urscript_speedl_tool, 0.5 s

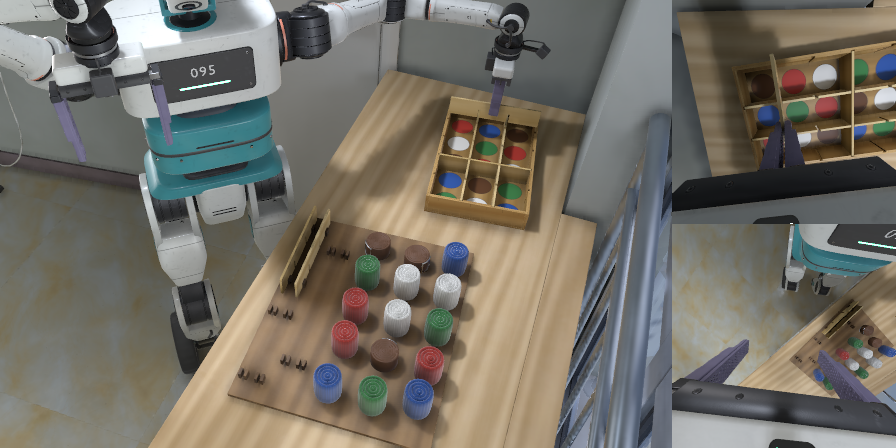R -346 687 822, 0 100 0, 96 0 29, 128. L 414 1046 1387, -1 100 -1, -27 -1 -96, 4. Base. Camera 1935, 0 73 68, 100 0 0

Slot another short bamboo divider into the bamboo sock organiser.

speedl(in_tool([0.000, 0.000, 0.000, 0.00, 0.00, 0.00]), a=5) # right
rq_move(0) # right
speedl(in_tool([0.000, -0.005, 0.017, 0.00, 0.00, 0.00]), a=5) # left
rq_move(255) # left
set_base([0.000, 0.000, 0.000])
